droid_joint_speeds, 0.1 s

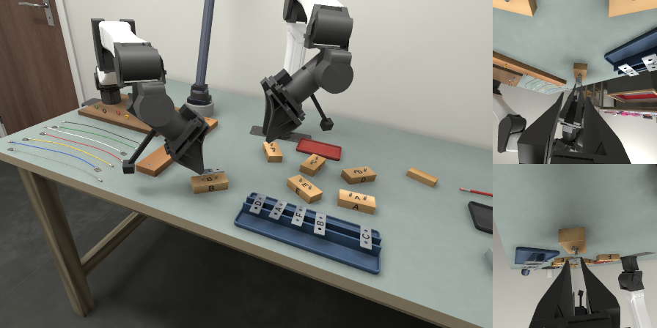R joints 42 63 30 70 44 -76, 414 141 55, -33 67 -67, -84 -52 -11, 19. L joints -15 -5 112 68 45 -83, 337 281 129, 25 -66 -71, 94 34 0, 36. Camera 928 323 420, -84 -12 -54, -20 98 9

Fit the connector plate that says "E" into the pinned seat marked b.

[-0.04, 0.20, -0.25, 0.19, -0.06, -0.12, 0.88, 0.00, 0.00, 0.00, 0.00, 0.00, 0.00, 0.52]
